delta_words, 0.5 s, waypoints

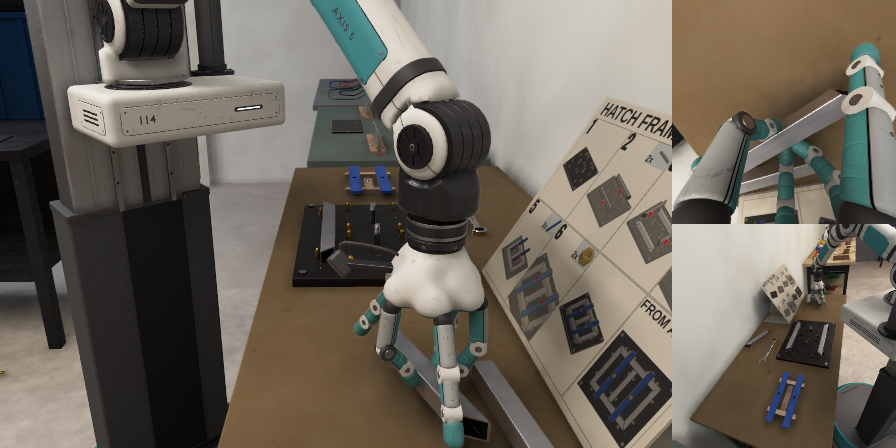R 97 357 512, 0 100 0, 93 0 37, 19, tips 0 -18 146, 102 -33 139, 7 15 144, -7 16 145, -102 -33 139. Base. Camera 1255, 0 34 94, 100 1 0

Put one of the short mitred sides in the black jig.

R left 2 up 65 away 64 ccw 8 close 15t500530477i498501502m492476485r508473483l502501502
